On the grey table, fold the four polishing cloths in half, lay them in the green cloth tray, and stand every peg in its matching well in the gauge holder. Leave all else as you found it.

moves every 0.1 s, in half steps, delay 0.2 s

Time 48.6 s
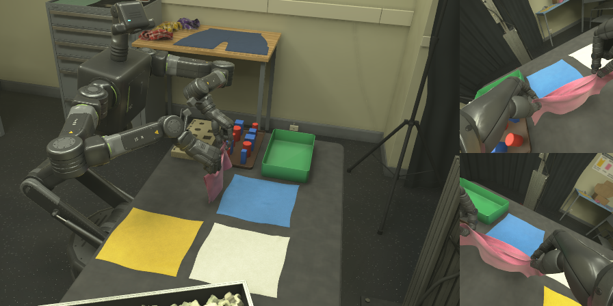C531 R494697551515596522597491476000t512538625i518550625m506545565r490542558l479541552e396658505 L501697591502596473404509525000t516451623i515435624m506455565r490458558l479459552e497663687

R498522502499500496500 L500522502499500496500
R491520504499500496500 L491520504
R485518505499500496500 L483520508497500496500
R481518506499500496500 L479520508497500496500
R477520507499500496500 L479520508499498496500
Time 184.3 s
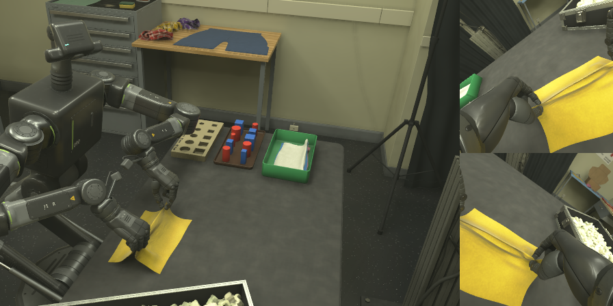C531 R445712480504599512597499474000t516535623i517549623m507545563r490543556l478542551e355660434 L456712528497599488403500526000t516461623i517446624m507455563r490457556l478458551e466676612

R517450503 L519450502e511450504
R521450504500498498500 L523450501e507462505
R523454503 L523454503500500498500
R525456503 L525456503
R525460503500500498500 L525460503
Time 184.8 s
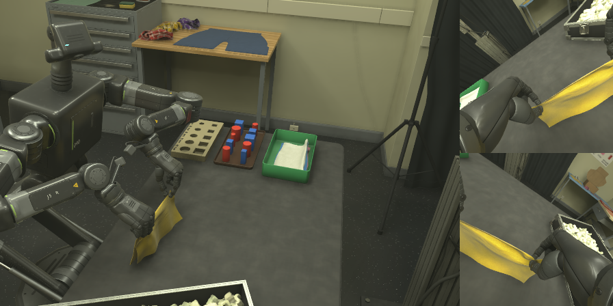C531 R450699480504599511597499475000t516535623i517549623m507545563r490543556l478542551e360659434 L461700528498599488403501526000t516461623i517446624m507455563r490457556l478458551e468665613

R525464503 L527464503
R527468503 L529468504498500498500
R529468504 L529470504
R531468504500502498500 L531470504
R534470505 L533470503500500498500
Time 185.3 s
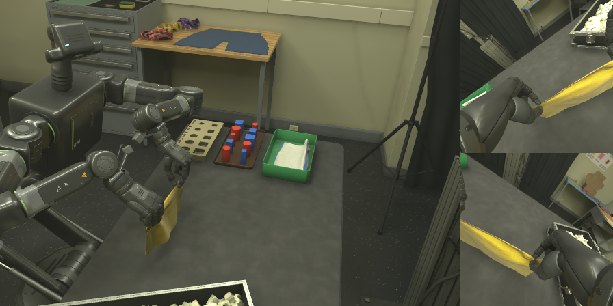C531 R456692480505599511597498475000t516535623i517549623m507545563r490543556l478542551e368659434 L468692528499599488403502526000t516461623i517446624m507455563r490457556l478458551e469660615

R538472505498500498500 L538470505
R540474504e542494508 L540474506
R542474506500500498500e540490508 L542474506500500498500
R544474505499500496500 L542476506
R544476505 L544478505500500498500e500484510
